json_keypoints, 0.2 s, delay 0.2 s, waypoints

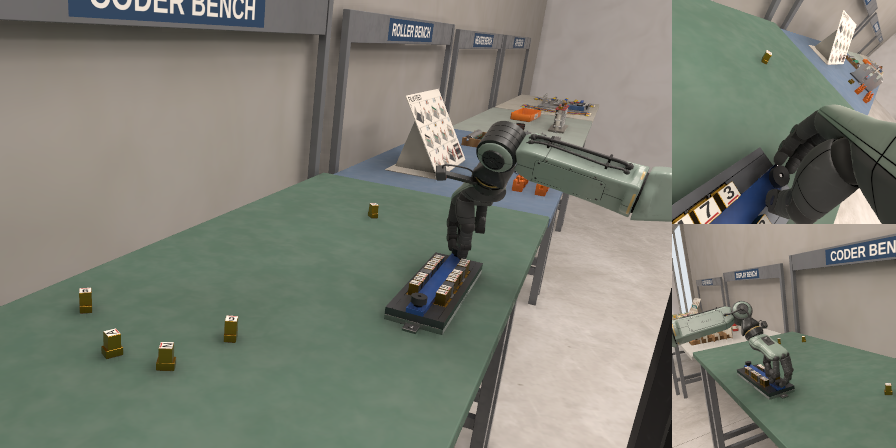R 165 -439 912, 0 1 -100, -61 -79 -1, 32, tips 19 31 148, 30 82 150, 9 81 150, -13 48 80. Base. Camera 1103 350 1323, -59 -75 -31, -80 59 9
{"arm": {"points": [165.8, -440.3, 1032.3, 181.1, -418.1, 912.6, 149.5, -459.0, 912.1], "thumb": [19.0, 30.6, 148.4], "index": [30.4, 81.6, 149.7], "middle": [8.6, 81.2, 149.8], "ring": [-13.2, 48.3, 79.6]}, "base": [0.0, 0.0, 0.000]}

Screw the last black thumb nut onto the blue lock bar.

{"arm": {"points": [164.0, -438.5, 1032.6, 173.3, -413.6, 912.8, 154.1, -461.9, 912.5], "thumb": [19.2, 30.5, 148.4], "index": [31.3, 81.5, 149.7], "ring": [-13.2, 48.3, 79.7]}, "base": [0.1, 0.0, 0.001]}
